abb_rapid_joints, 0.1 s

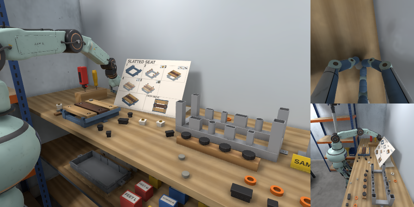R joints -21 74 39 -2 31 60, 755 296 21, 47 19 -86, 72 -65 25, 12, tips 0 -17 146, 6 3 142, -14 11 146. Torso joints 307. Base. Camera -114 -726 354, 74 60 -30, 62 -78 -2
MoveAbsJ [-20.7,73.9,39.4,-2.0,31.1,60.5], vmax, fine, tool0;
g_MoveTo 11.8;
Set_thumb [0.0,-17.0,146.1];
Set_index [5.9,3.4,141.5];
Set_middle [-14.0,11.3,146.3];
Set_torso [306.8];
Set_base [0.0,0.0,0.0];

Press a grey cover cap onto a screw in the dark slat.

MoveAbsJ [-20.8,66.9,49.7,-1.8,28.3,59.1], vmax, fine, tool0;
g_MoveTo 0.0;
Set_thumb [0.0,-9.0,142.3];
Set_index [6.2,3.7,140.7];
Set_middle [-7.0,-0.7,141.3];
Set_base [0.0,-0.2,0.0];
